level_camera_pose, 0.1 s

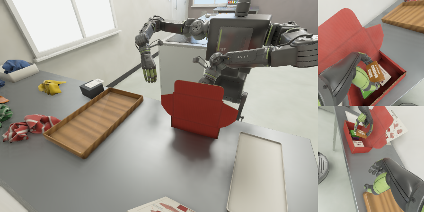R -63 428 844, 0 100 2, 29 2 -96, 40, tips 15 19 124, 21 74 126, 4 74 126, -13 74 122, -27 76 110. L 149 471 639, -14 98 11, 64 0 77, 65, tips 15 -6 124, 24 -86 125, 6 -85 125, -10 -43 56, -22 -42 51. Base. Camera 1450, -3 60 80, 100 6 0
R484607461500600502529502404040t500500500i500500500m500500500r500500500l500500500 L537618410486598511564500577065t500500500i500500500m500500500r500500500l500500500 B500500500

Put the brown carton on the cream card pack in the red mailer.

Ri500499500 L535626408486598511563500577050t501487500i499505500m500507499
